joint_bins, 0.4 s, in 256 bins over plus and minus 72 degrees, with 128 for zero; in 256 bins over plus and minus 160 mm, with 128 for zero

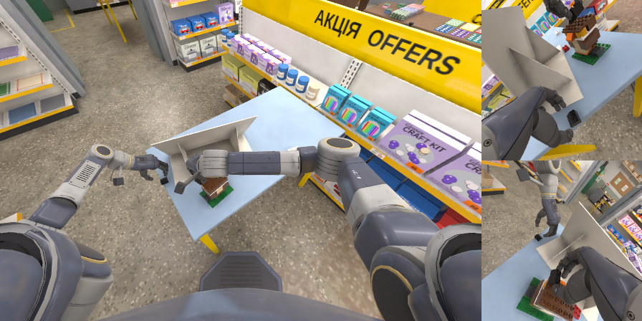R joints 1 64 -93 88 35 -61 53, 418 155 933, 0 0 -100, 72 69 0, 21, tips 15 27 124, 23 68 125, 6 59 123, -10 43 56, -22 42 51. L joints 68 55 -86 53 98 -65 -86, 487 375 821, 0 -1 -100, -49 87 -1, 45, tips 15 -17 124, 23 -76 125, 6 -77 125, -10 -40 65, -21 -39 59. Torso joints 663. Base. Head 0 56. Camera 106 2 1512, 56 0 -83, 0 -100 0

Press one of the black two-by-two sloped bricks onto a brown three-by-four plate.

128 128 128 128 128 128 128 17 128 128 128 128 128 128 128 128 128 128 128 128 128 128 128 128 128 128 127 128 128 128 123 128 130 128 128 126 128 128 127 128 128 128 128 128 128 129 128 128 128 128 128 128
